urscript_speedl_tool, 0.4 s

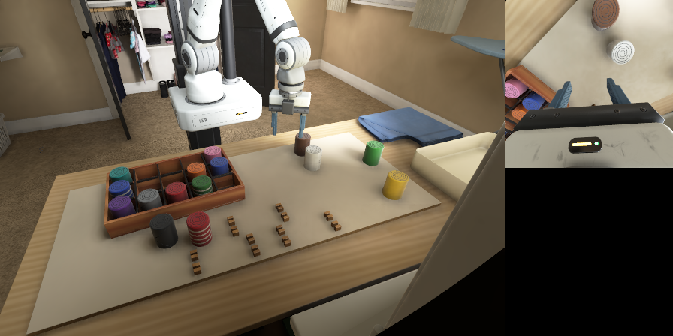R 97 399 720, 0 100 0, 97 0 -23, 68. Base. Camera 559, -1 59 80, 100 2 0

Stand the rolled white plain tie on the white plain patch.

speedl(in_tool([0.080, 0.167, 0.089, 0.00, 0.00, 0.00]), a=5)
rq_move(98)
set_base([0.000, 0.000, 0.000])
